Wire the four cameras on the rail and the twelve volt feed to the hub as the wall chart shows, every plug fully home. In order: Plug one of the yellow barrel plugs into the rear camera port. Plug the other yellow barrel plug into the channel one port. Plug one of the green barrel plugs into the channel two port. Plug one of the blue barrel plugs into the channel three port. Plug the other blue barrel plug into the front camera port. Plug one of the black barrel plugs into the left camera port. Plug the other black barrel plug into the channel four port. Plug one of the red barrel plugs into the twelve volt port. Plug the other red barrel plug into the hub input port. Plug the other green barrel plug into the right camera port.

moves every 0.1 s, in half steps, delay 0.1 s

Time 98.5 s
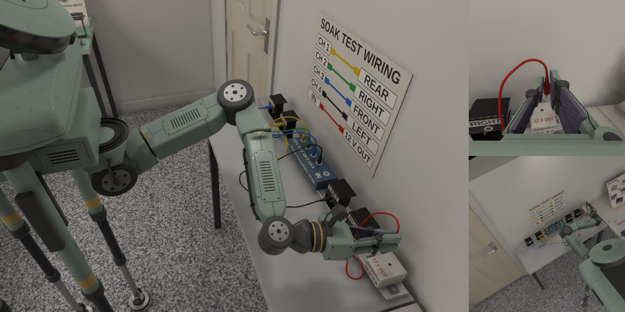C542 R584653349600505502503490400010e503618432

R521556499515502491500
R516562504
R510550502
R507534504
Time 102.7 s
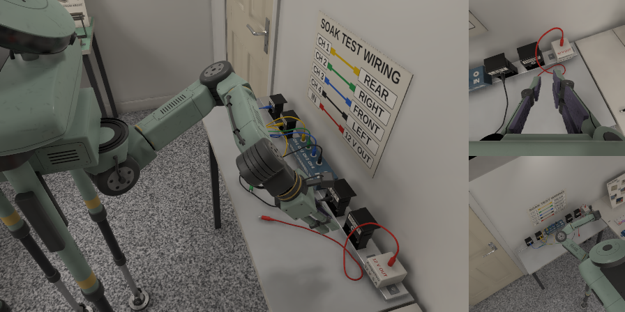C542 R550651364561579505494511401021e491612448

R418508578506508549500e454500552
R416506578502510548500e449500553
R415506578500510549500e451512554
R420506573497510547500e457524549
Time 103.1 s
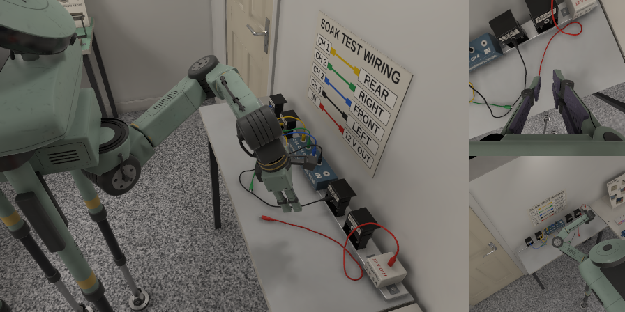C542 R532652379532595505484511402021e481613459

R427506568495510544500e446504544
R446502552496506532500e453492531
R465500534497504522500e470496519
R483502518499502512500e489506510
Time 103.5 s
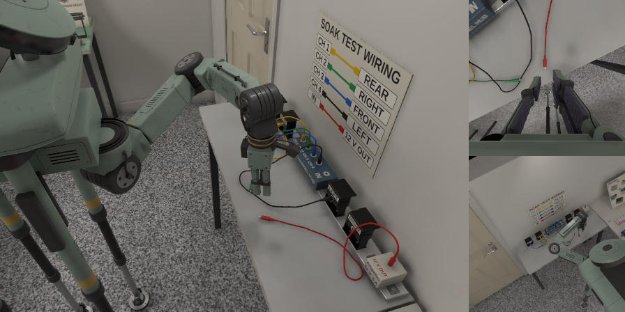C542 R517653392505600501476502403021e471614468

hold
hold
hold
R507512498
